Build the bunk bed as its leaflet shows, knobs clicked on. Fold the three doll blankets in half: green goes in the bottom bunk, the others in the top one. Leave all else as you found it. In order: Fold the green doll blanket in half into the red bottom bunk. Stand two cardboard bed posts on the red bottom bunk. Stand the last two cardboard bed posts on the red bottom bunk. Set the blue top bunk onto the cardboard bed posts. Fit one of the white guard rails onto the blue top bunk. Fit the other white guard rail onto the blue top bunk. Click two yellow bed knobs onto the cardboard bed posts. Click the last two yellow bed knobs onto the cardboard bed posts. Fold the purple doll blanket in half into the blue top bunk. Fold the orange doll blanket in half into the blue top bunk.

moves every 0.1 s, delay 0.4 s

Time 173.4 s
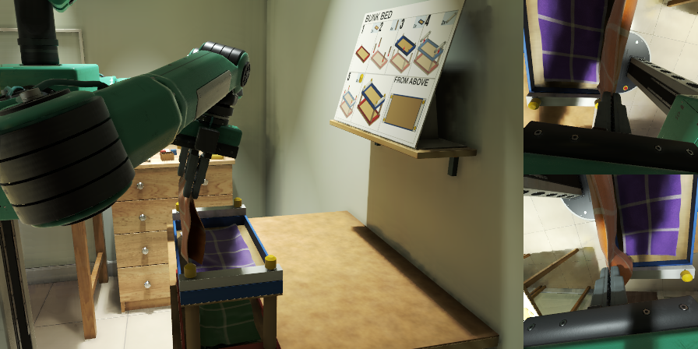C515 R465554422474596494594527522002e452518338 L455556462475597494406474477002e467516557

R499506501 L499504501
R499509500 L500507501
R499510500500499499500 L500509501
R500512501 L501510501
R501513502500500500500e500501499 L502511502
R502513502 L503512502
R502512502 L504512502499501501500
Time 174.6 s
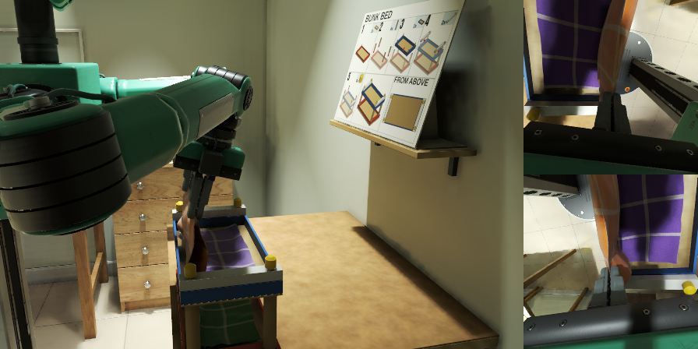C515 R467565422475597494594526523002e452521338 L458565462474596494406473478002e467522558

R508510503 L508511503500500501500
R508510503499500501500 L508511503
R508510502 L508510503499499501500
R508510503500500501500 L508510503
R508510503500500501500 L508510503500500501500
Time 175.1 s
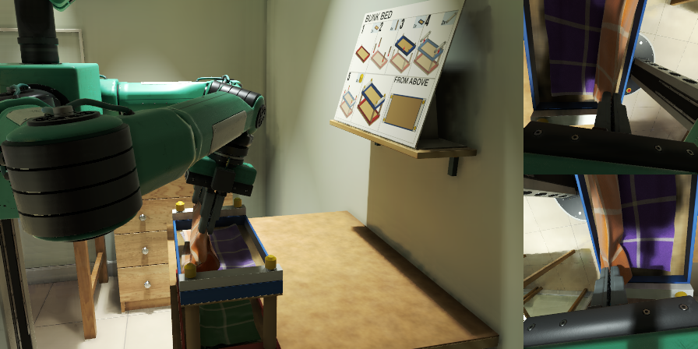C515 R472572424473596494593528523002e456523340 L463572464473596494406472478002e467527559

R509509503 L509510503
R509509503500500501500 L509509503500500501500
R509509503499500501500 L509509503499500502500
R510509503499500501500 L510509503
R510509503500500502500 L510509504500500501500
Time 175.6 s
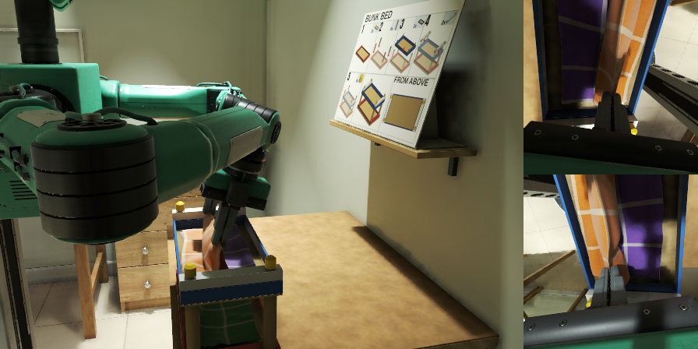C515 R477578425471595493593530522002e459525343 L468578465471595493407470478002e467531560

R510508503500500502500e508501507 L510508504500500501500
R510507503e509499508 L510508503500500501500
R511506504 L510507503500500501500
R510505504500500500500 L510505503
R509504503 L510504503
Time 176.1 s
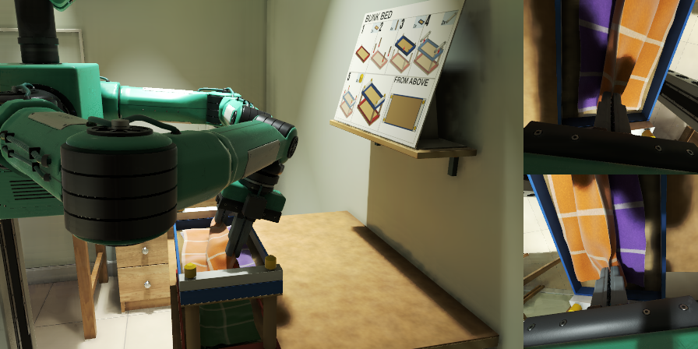C515 R484584426467594492592533522002e463526346 L474584466468594493408467478002e467535560

R507503502 L508503503
R505501502 L504501502
L502500501
R500499501
hold
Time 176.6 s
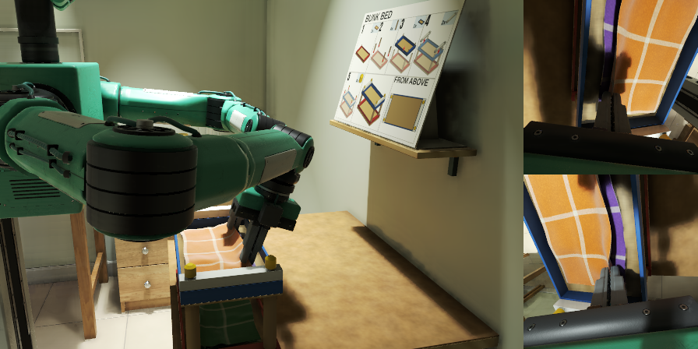C515 R490588428467594492591534522002e467527349 L480588468467594492409466478002e466536559

hold
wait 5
R499499501499500501514 L498499501499500500514
R499499501499500501508 L498499501499500500508
hold
L499498501500500500506
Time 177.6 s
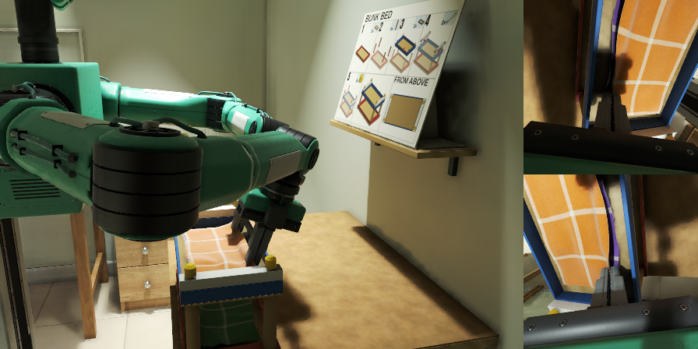C515 R491588428467594492591534522002e467527349 L482588468467594492408466478002e466537559

R499498500500500500506
R500497500500500500508 L500497501
R502493501 L502493501
R504488502 L504488502500500500504
R505486502 L505486502e501491498
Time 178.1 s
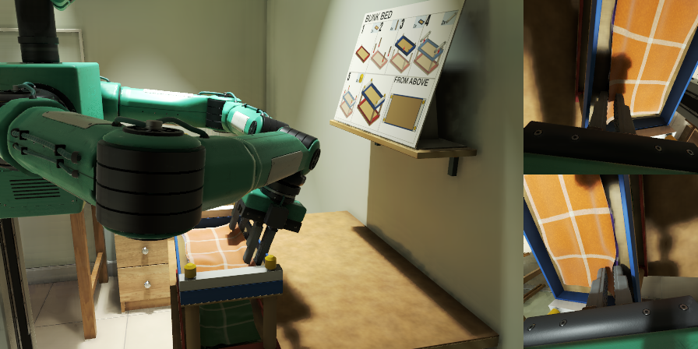C515 R491588428466594492591535522010e468527350 L481588468467594492408466479016e466537560

R505485503500500499505 L505485502500500499503e501488499
R504485502500500498500 L504485502
R503486502500500498500 L503486502500500498500
R502488502500500498500 L502489502
R502491502 L502492502501500498500
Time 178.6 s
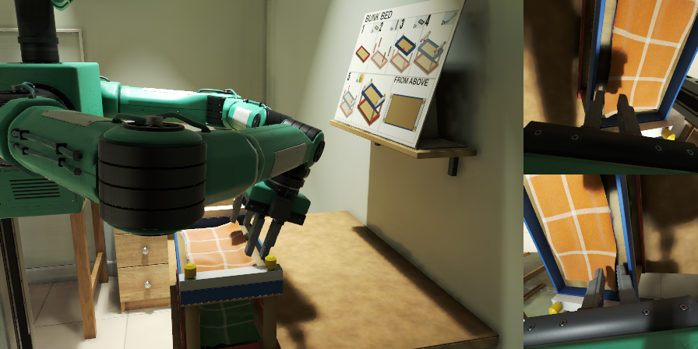C515 R494583429466594492591535522023e469525351 L484583469467594492408466479023e467532559

R500495501500500499500 L501495501
hold
hold
hold
R500494501501500498508 L499494501500500498508
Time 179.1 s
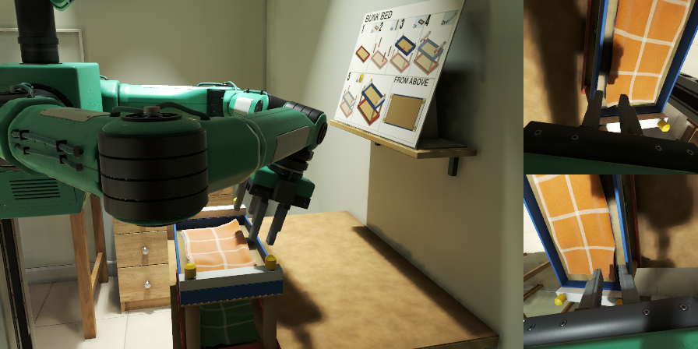C515 R496577429469595492592532522023e469523351 L486577469470595493407469478023e467529559

R500489501501500495522 L500489502501500496522
R500483500502500493500 L500483503501499493500
R502478499502500491519 L500478503502499491519
R502474498502500490500e492490494 L501475504502500491500
R502473498502500491521e492489494 L500473505502500491521
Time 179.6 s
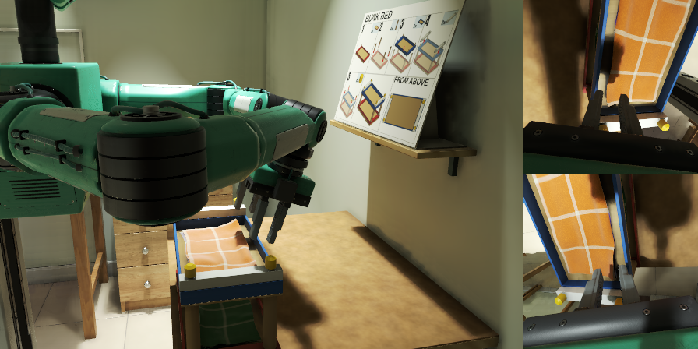C515 R496576429472596493593529522040e468523350 L486575469472596493407471478041e467527560

R501473496502500491500 L498473506502500491500
R499473494502500492517 L496473506502500491517
R496475491502500493500 L494475506502500493500
R495478491501500494508 L492478506501500495508e496481505
R496483493500500496500 L493484505501500496500e497486503
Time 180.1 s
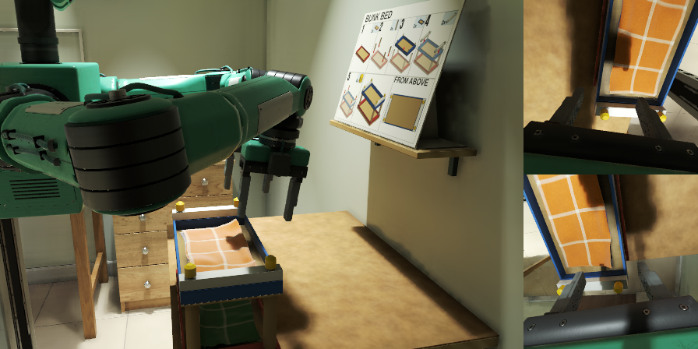C515 R497563428488599497596512523085e462518346 L487563471488599497404487476085e466516562

R497488495500500498500 L494488504501500497500e498492502
R498494498500500499500
R498498500
hold
hold
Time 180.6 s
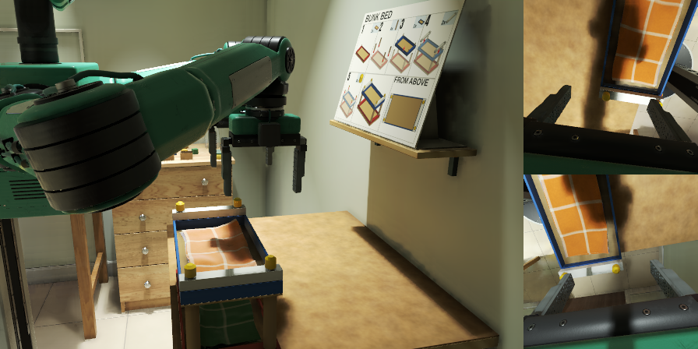C515 R496552423499600500597501523110e457516341 L484552474499600500403499476110e464507564

L498499501
hold
hold
hold
hold
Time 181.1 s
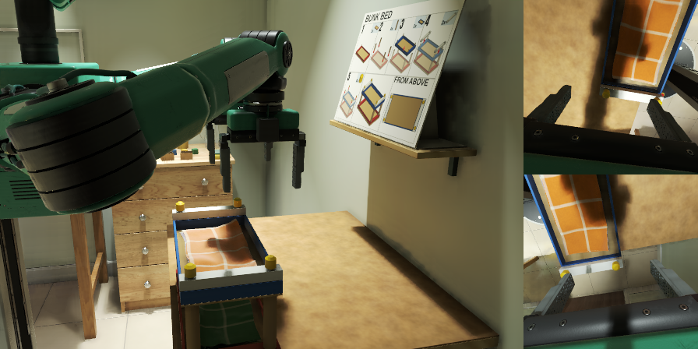C515 R496551423500600500597500523110e456516341 L484551474500600500403500476110e464507564

hold
hold
hold
hold
hold
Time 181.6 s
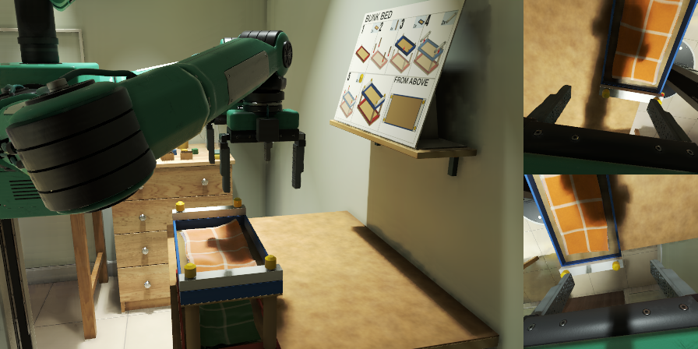C515 R496551423500600500597500523110e456516341 L483551474500600500403500476110e464507564

done
